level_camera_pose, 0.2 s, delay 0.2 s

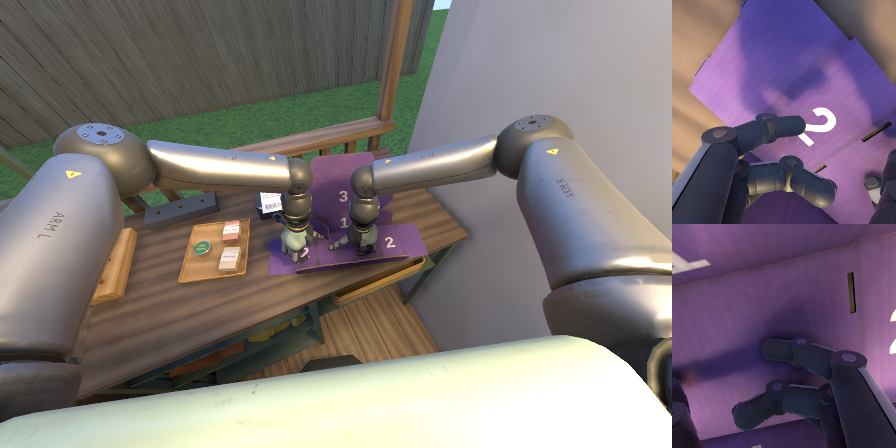R 83 655 389, 5 100 7, 100 -5 0, 59, tips 0 -98 131, 23 -7 135, 0 -21 98, -23 -7 132. L -116 629 348, -9 99 -9, 66 12 74, 58, tips 0 97 132, 23 7 135, 0 22 97, -23 7 135. Base. Head -7 53. Camera 662, 0 80 60, 100 0 0
R521664347505600507600495500059t500500500i500500500m500500500r500500500 L471657337491599491566512574058t500500500i500500500m500500500r500500500 B500500500 E500500

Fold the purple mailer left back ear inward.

R522666347510599508599490500045t500508507r500511508 L475659341491599491565513575059t500501498 E499501
